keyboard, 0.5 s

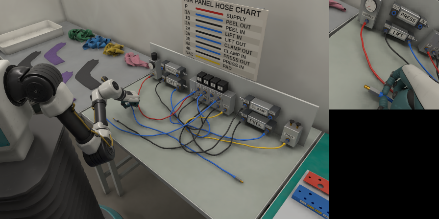R -239 827 1063, -12 98 17, 82 0 57, 0, tips 18 37 106, 20 53 108, 7 44 63, -10 42 56, -22 42 51. Base. Camera 854, -5 63 78, 100 7 0

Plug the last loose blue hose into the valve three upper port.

> a1 B -13 -13 0.0
